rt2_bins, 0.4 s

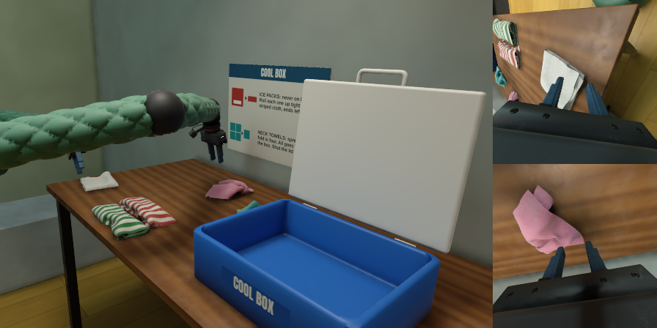R 978 -293 133, 21 0 -98, 10 99 2, 39. L 641 191 55, -12 -63 -77, 15 75 -64, 43. Camera -75 -1317 525, 74 61 -27, 64 -77 3

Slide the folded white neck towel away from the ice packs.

0 128 128 128 128 128 128 164 138 112 146 171 119 128 122
